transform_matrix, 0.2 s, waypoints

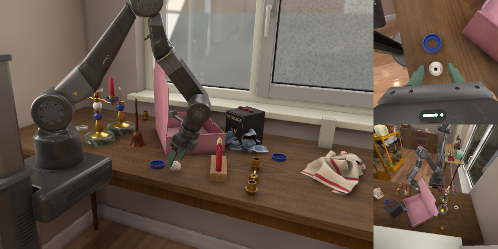R 301 -302 903, 6 41 -91, 99 -14 0, 61. Base. Camera -624 -757 1373, 87 39 -31, 41 -91 2
matrix: 0.126 0.990 0.059 0.301 0.903 -0.139 0.406 -0.302 0.411 0.002 -0.912 0.903; gripper: 0.061
base: 0.000 0.000 0.000

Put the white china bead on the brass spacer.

matrix: 0.130 0.990 0.058 0.301 0.903 -0.142 0.406 -0.302 0.410 0.000 -0.912 0.878
